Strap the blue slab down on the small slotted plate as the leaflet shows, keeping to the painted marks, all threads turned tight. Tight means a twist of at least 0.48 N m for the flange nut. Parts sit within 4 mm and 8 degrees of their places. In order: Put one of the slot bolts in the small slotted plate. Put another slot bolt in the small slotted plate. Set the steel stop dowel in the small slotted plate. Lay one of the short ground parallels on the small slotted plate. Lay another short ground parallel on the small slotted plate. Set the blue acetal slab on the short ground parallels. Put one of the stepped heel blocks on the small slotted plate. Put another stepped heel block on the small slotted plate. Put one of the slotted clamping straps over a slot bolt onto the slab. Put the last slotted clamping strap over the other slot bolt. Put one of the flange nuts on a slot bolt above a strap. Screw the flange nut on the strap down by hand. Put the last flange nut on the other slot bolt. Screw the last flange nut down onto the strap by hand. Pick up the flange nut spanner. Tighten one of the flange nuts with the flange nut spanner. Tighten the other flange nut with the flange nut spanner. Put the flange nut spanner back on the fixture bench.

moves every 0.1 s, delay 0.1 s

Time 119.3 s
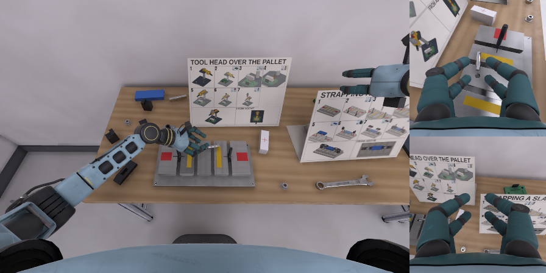C557 R594579345494564576600500507024t519480631i519520631m481520631r481480631e620568234 L493651343578560519524501403024t518520631i519480631m481480631r481521631e407603271 E500557

hold
hold
Lt500506502i500494502m500493502r500506502
Lt500521504i500479504m500479504r500521504
Lt500534502i500464502m500465502r500536502
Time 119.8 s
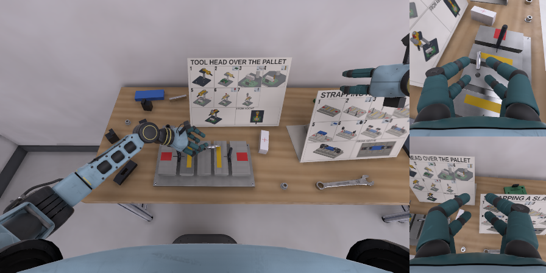C557 R594579345494564576600500507024t519480631i519520631m481520631r481480631e620568234 L493651343578560519524500403031t518524633i519477632m481476632r481524633e407603271 E500557

Lt500535498i500462498m500463498r500538497
Lt500525496i500472496m500472496r500527496
hold
Li500494498
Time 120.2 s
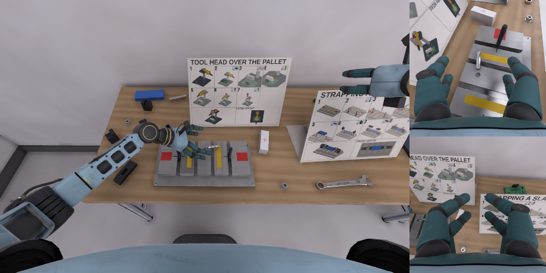C557 R594579345494564576600500507024t519480631i519520631m481520631r481480631e620568234 L493651343578560519524500403109t518563632i519438632m481438632r481562632e407603271 E500557

hold
L498499498t500495500i500505500m500506500r500495500
L496494495500503501500t500489500i500512500m500512500r500489500
L492487490500506502500t500489500i500512500m500512500
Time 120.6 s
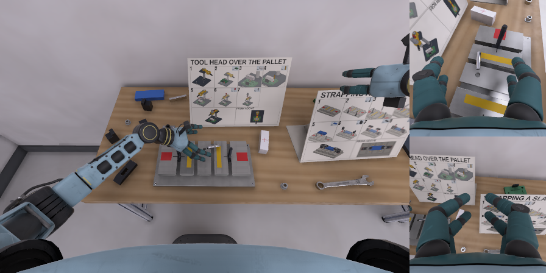C557 R594579345494564576600500507024t519480631i519520631m481520631r481480631e620567234 L493651343578560519523500403104t518560632i519440632m481440631r481560632e407603271 E500557

L486477483500512504500t500490499i500511499m500511499r500490499
L480467477500517506500t500490499i500511499m500511499r500490499
L474458469500523508500t500489495i500511495m500512494r500490499
L468453462500527510500t500487488i500513488m500513488r500489492
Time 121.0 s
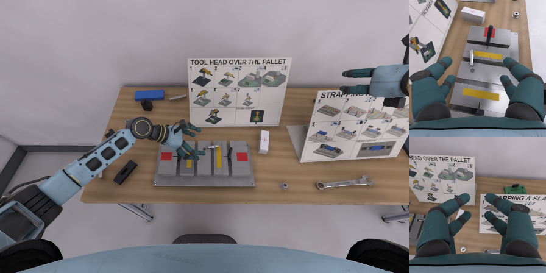C557 R594579345494564576600500507024t519480631i519520631m481520631r481480631e620568234 L487642337576565507508502400075t518545630i519454630m481454630r481548631e400599271 E500557

L463455454500531511500t500483483i500517483m500517483r500487487
L458462449501532512500t500486485i500514485m500514485r500484483
L454475444501533512500t500490490i500511489m500510489r500487486
L452488441502533512500t500492495i500509493m500509494r500491490
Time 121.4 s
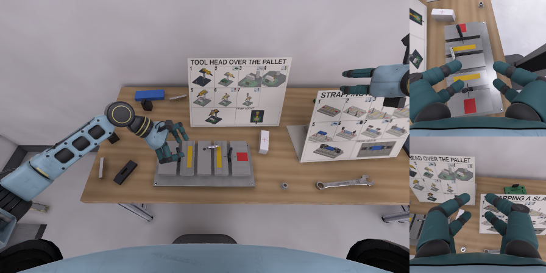C557 R594579345494564576600500507024t519480631i519520631m481520631r481480631e620568234 L474630321565574485475503403039t518527612i519472613m481472613r481530615e389590270 E500557

L452503440503533512500t500498498i500507496m500507497r500492494
L454517441504534511500t500497499i500502498m500502498r500494497
L457531445505533511500t500498499i500503499m500502499r500498498
L461540450505532510500t500499499i500501499r500499499
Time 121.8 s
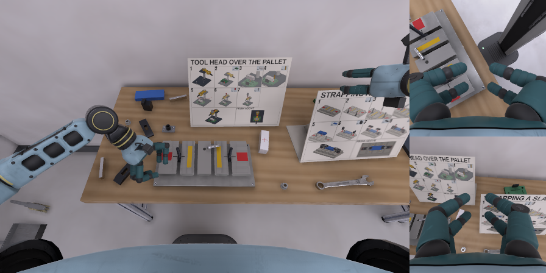C557 R594579345494564576600500507024t519480631i519520631m481520631r481480631e620567234 L459633303547583469442503419029t519522609i519477609m481477609r481523610e381583264 E500557

L466543457506529509500t500498499i500504498m500505498r500496498
L471541463505526507500t500499500i500501500m500501500r500499500
L478533471504520505500t500498499i500503499m500503498r500497498
L485524479503514504500t500500501i500499501m500499501r500500501
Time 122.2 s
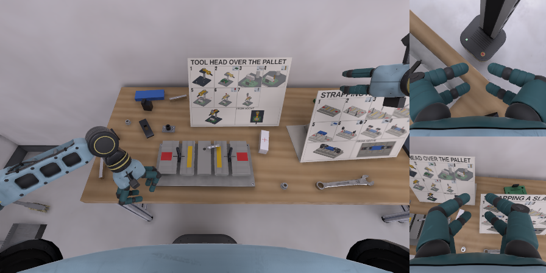C557 R594579345494564576600500507024t519480631i519520631m481520631r481480631e620567234 L448647290530588463420502439025t519521608i519480608m481480608r481521608e378581259 E500557

L491514487502508503500
L496507494
hold
hold
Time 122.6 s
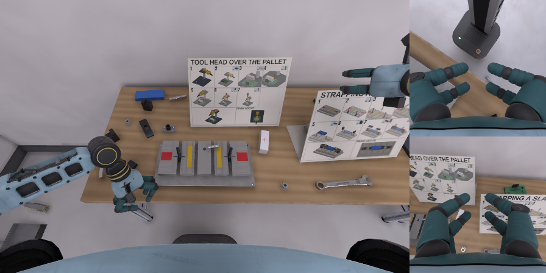C557 R594579345494564576600500507024t519480631i519520631m481520631r481480631e620567234 L446651287525589463416501445026t519521609i519479609m481479609r481521609e378581258 E500557

hold
hold
B500500497
B499499490
B497499478
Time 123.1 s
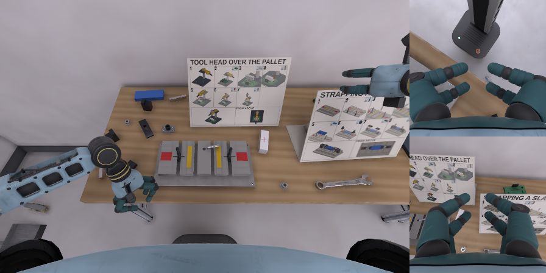C557 R594579345494564576600500507024t519480631i519520631m481520631r481480631e620567234 L446651287525589463416500445026t519521610i519479609m481479609r481521609e378581258 E500557

B495498466
B493498454
L500499498 B492497444
B491497435
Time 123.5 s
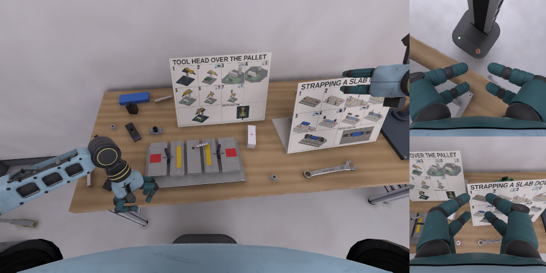C557 R594579345494564576600500507024t519480631i519520631m481520631r481480631e620568234 L446651287525589463416500445026t519521610i519479609m481479609r481521609e378581258 E500557

B490497429
B489497423
B489497419
B488497417
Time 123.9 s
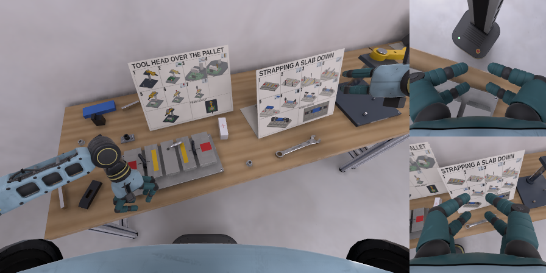C557 R594579345494564576600500507024t519480631i519520631m481520631r481480631e620567234 L446651287525589463416500445026t519521610i519479609m481479609r481521609e378581258 E500557

B488496418
B489496420
B490497424
B490497430
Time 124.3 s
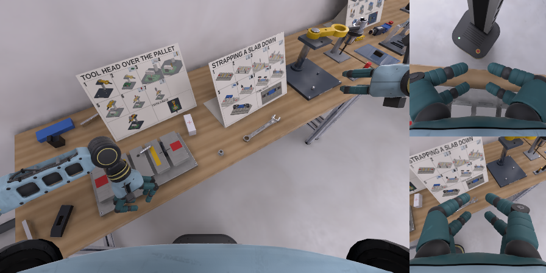C557 R594579345494564576600500507024t519480631i519520631m481520631r481480631e620567234 L446651288525589463416500445026t519521610i519479609m481479609r481521609e377581258 E500557

B491497437
B492497446
B494498456
B495499467
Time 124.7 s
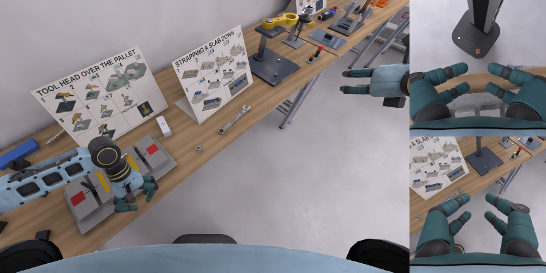C557 R594579345494564576600500507024t519480631i519520631m481520631r481480631e620567235 L446651288525589463416500445026t519521610i519479609m481479609r481521609e378581259 E500557

B497499479
B499499491
hold
hold
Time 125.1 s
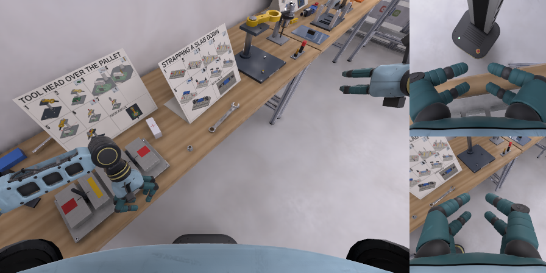C557 R594579346494564576600500507024t519480631i519520631m481520631r481480631e620567235 L446651288525589463416500445026t519521610i519479609m481479609r481521609e378581258 E500557

hold
hold
hold
L496499502501503500500
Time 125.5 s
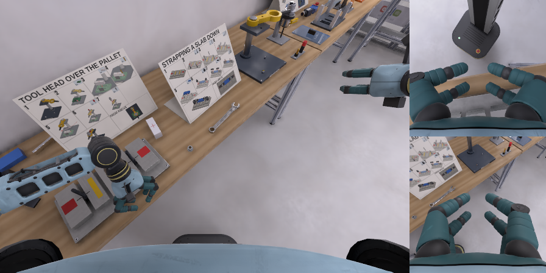C557 R594579345494564576600500507024t519480631i519520631m481520631r481480631e620567234 L446651287525589463416500445026t519521610i519479609m481479609r481521609e378581258 E500557

L491498506503507500500
L483497512505513500500
L476496517507518500500
L468496522510524500500
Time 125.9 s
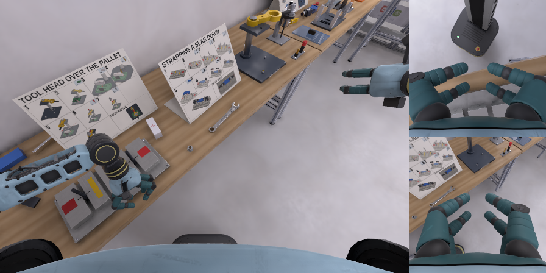C557 R594579345494564576600500507024t519480631i519520631m481520631r481480631e620567234 L442650291521591464411503455026t519521610i519479609m481479609r481521609e377580259 E500557

L462495526512528500500
L458494529513531500500
L457494530513532500500
L456494531513532500500
